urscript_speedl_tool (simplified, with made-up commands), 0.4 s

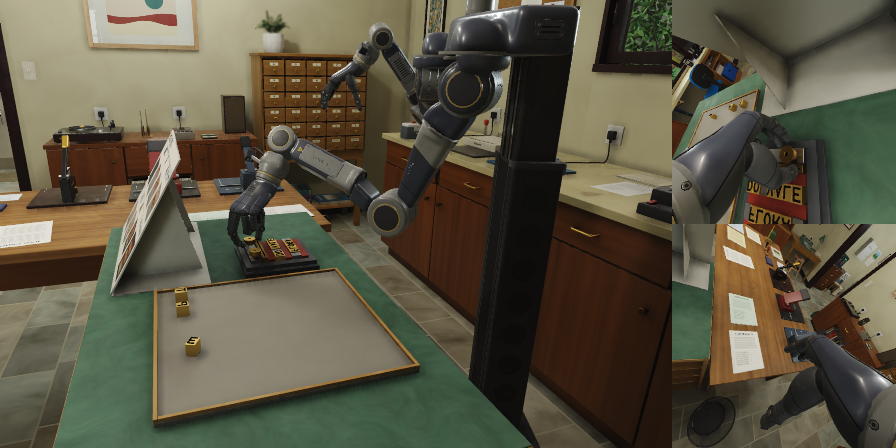R 20 134 1558, 0 100 0, -96 0 29, 96, tips 15 -12 123, 21 106 124, 4 106 125, -13 107 122, -28 104 102. L -196 397 1062, 4 100 5, 69 -6 73, 35, tips 15 -22 124, 23 -72 126, 6 -72 125, -10 -41 66, -21 -39 60. Base. Camera 446, 1 32 95, 100 -2 0

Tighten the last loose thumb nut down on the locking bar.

right: speedl(in_tool([0.000, 0.000, 0.000, 0.00, 0.00, 0.00]), a=5)
right: rq_move(0)
right: set_thumb([0.000, 0.000, 0.000])
right: set_index([0.000, 0.000, 0.000])
right: set_middle([0.000, 0.000, 0.000])
right: set_ring([0.000, 0.000, 0.000])
right: set_little([0.000, 0.000, 0.000])
left: speedl(in_tool([0.000, 0.000, 0.000, 0.00, 0.00, 0.00]), a=5)
left: rq_move(194)
left: set_thumb([0.001, -0.017, 0.000])
left: set_index([0.000, 0.022, 0.000])
left: set_middle([0.000, 0.017, 0.000])
left: set_ring([0.000, 0.000, 0.000])
left: set_little([0.000, 0.000, 0.000])
set_base([0.000, 0.000, 0.000])
